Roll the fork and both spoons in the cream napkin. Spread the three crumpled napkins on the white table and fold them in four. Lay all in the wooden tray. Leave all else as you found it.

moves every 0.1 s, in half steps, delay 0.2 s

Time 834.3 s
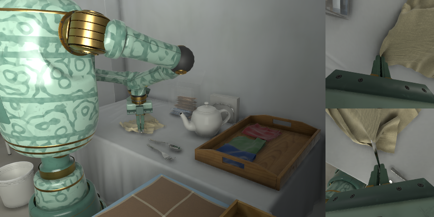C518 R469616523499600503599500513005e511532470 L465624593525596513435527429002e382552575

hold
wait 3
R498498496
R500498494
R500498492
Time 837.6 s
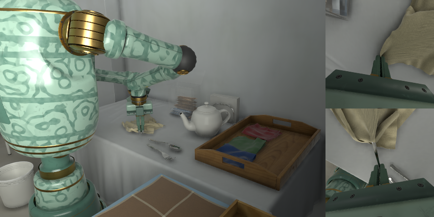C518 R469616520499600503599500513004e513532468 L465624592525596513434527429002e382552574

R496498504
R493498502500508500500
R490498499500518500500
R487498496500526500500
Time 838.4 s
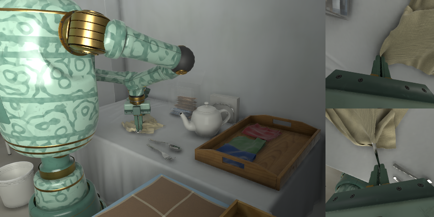C518 R467615521500600503600500495004e511532470 L465624592525596513435527429002e382552574

R484498499499528501500
R486500500497530500500
R487500502499530499500
R487498505500528500500
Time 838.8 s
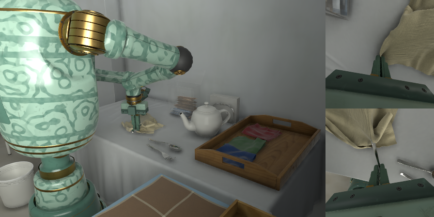C518 R464615521500600503597501474005e510533472 L465623592525596513435527429002e382552574

R487498505500528500500
R487498505500528500500
R487500505500528500500
R489498506500528500500
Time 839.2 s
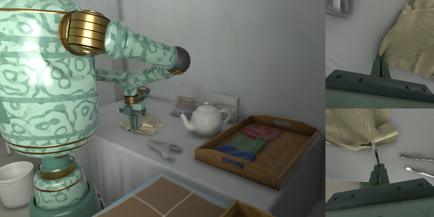C518 R461615522501600502589500454005e508533474 L465624593525596514435527429002e382552575

R490498507500528500500
R489498509500530500500
R487500510500532500500
R490500510500530500500
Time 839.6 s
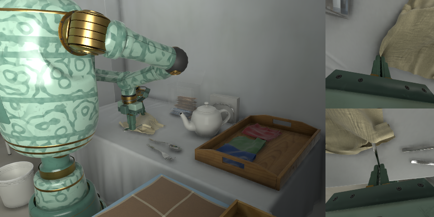C518 R459615524502600502577500437005e506534477 L465624593525596514435527429002e382552575

R493498507500522500500
R494498503500512500500
hold
hold
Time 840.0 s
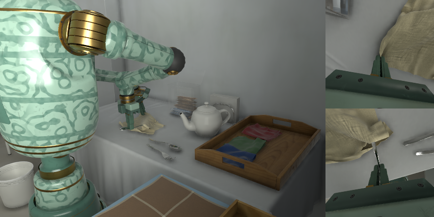C518 R457615526502600501563500422005e504534479 L465624593525596514435527429002e382552575

hold
R497500497
R494500494
R493498493
R493498490
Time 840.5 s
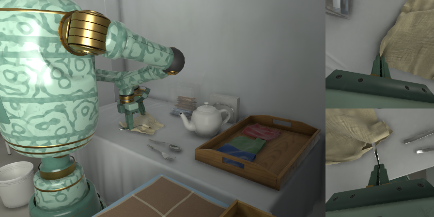C518 R456615526502600501561500421005e504534479 L465624593525596514435527429002e382552575

R493498490
R493500493
R493500493
R494498494
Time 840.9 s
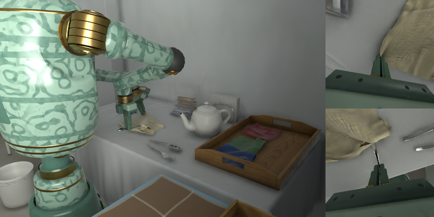C518 R455615524502600502561500421005e504534479 L465624593525596514435527429002e382552575

R496498496
hold
hold
hold
